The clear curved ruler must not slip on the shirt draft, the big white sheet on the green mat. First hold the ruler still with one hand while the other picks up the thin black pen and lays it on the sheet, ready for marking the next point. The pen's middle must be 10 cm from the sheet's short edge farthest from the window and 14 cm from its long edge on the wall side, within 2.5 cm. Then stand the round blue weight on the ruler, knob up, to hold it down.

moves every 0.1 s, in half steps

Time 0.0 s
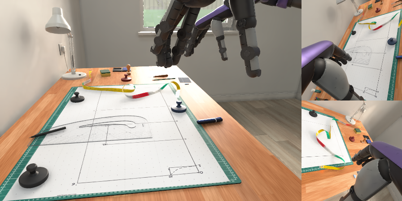C521 R569546529500600500421500561168t526482716i537682718m507683719r478684713l451681680e678470598 L534526377500600500579500439168t526519716i537318718m507317719r478316713l451319680e597531270

R502498500 L502498498
Rt512507502i500506498m500502500
Rt564546501i503526488m500516498r499507498l500501499
Rt600598477i507551469m500540492r498521493l495508495 L504498500
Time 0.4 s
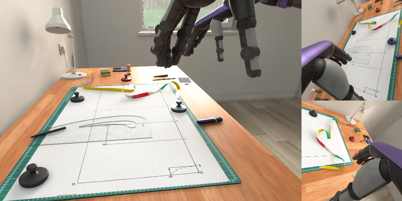C521 R569546529500600500421500561163t569506720i538696713m507693719r478688712l451679681e678470598 L534526377500600500579500439168t526519716i537318718m507317719r478316713l451319680e597531270

Rt587641441i509558458m501560479r494551474l489517488
Rt517649418i507541467m501563465r493551471l482532473
Rt469606436m501535476r494542470l484528473
R504498498t470548469i501509490m500518484r497520482l490519481
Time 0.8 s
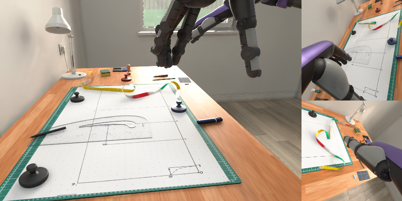C521 R568546529500600500421500562051t610674634i546741681m508761687r470747678l434707659e678470598 L535526377500600500579500439168t526519716i537318718m507317719r478316713l451319680e597531270

Rt479514494i501508492m500508491r499510489l495508491
Rt491504499i500504495r499504495l498504494
Rt493504498i501508490l499500499 Li499500500m500503500
Li496500500m500534497r500518502l500504502
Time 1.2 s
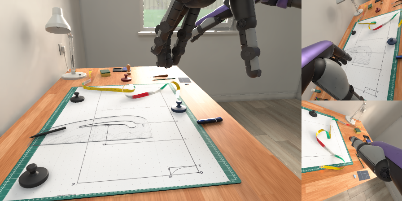C521 R569546529500600500421500561049t598681630i546744678m508768678r469754671l432709657e678470598 L535526377500600500579500439168t526519716i536318718m507319719r478316713l451319680e597531270

Rt499501499l499505493 Li493500499m501577474r501572489l503539511
Li492500499m503594433r503603448l510593492
L502498498i494500499m503567425r504587407l513606444
Lm503528447r504539419l509567421
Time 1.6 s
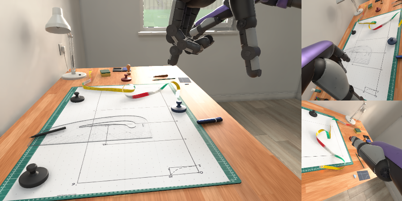C521 R569546529500600500421500561049t597682630i546746676m508768678r469754670l431711655e678470598 L535526377500600499579499439123t526519716i527318717m510421647r482429640l462429650e597531270

Ll502518438
Lm501502489l500499476
Lm500500492r500500497l500497492
R499500494500498502500 L496500500t500494501i500514502l501499495
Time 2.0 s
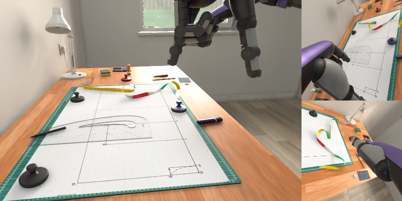C521 R569546529500600500421500561049t597682630i546746676m508768678r469754670l431711655e678470598 L534526377500600500579500439121t526519716i527319717m511424631r483430617l462432608e597531270

R492508481500492504500 L479506506t500488501i500520502
R484518465500486504500 L459514514t500487501i500517501
R475530452501482506500 L438524522500502502500t500487500i500513500
R466534441501480508500 L424530526t499487500i499513500
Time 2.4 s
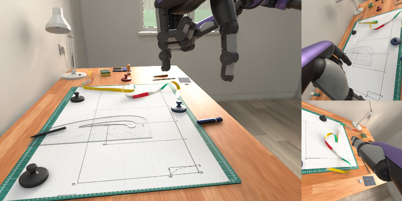C521 R565550522497600500415498553049t597682630i546746676m508768678r469754670l431711655e676472597 L526529381501600499579499438096t527504718i527340719m511424630r483430616l462432605e595528271

R463538433501480508500 L416532529502502504500t499487500i499514500
R460540428499480510500 L411532531t500487500i500513500
R458542426499478512500 L409534530t500488500i500513500
R458542428499476512500 L409534531505500510500t500488500i500513500
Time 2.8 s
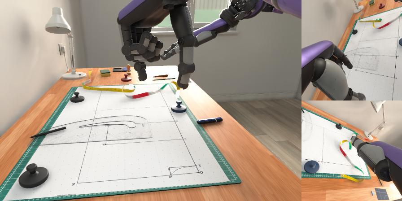C521 R554561505493600501407493536049t597682630i546746676m508768678r469754670l431711655e668478589 L504538388503600498577497436068t526486717i526360719m511424630r483430616l462432605e587519274

R460540428497476512500 L409534531t500489500i500512499
R460542428497476514500 L409534530t500489500i500512491
R458544428497474514500 L409534531505498512500t500489500i501511486
R458542428497474514500 L409534531505500512500t500490500i502512481
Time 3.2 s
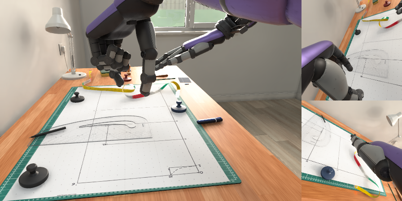C521 R544571489487599499402487517049t597682630i546746676m508768678r469754670l431711655e662486583 L483546396502600499576498435045t526472718i527377707m511424630r483430616l462432605e579509280

R458540428497476514500 L411534529505500512500t500490493i502510487
R460540428495476515500 L411534529t501490487i502510494
R461540432496476517500e482582484 L411532529505498512500t501490483i501509499e452456545
R459540434496476517500e487610487 L411532529505498512500t502489484i502512500
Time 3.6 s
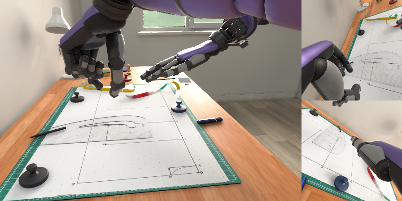C521 R535580474481598497402481497049t597682630i546746676m508768678r469754670l431711654e656495575 L464553403501600499575499434025t528458702i530389698m511424629r483430616l463432605e570498288

R461542432495476515500e488632481 L407536532505500512500t502490491i501506500
R457542430497476514500e487618469 L405536534t502491496i501506500
R457546430497478514500e488600463 L409534531503498512500t501494499
R459542430496480517500e492604459 L409532530503498512500t500495499e446460582
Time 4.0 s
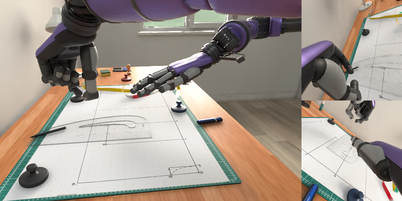C521 R525590458478597492405476478049t597682630i546746676m508768678r469754670l431711654e652514567 L443561410501600500574500432012t529448696i531396699m511424629r483430616l462432605e559490301

R459546432496482517500e494592456 L409532530503498512500t500496500e445460590
R461550438496482517500e493572454 L407532532503498512500t500493500e446464600
R464552443495482515500e499576456 L409536530t500495500e447472612
R471554453495486515500e506592459 L410540527t500495500e445486614
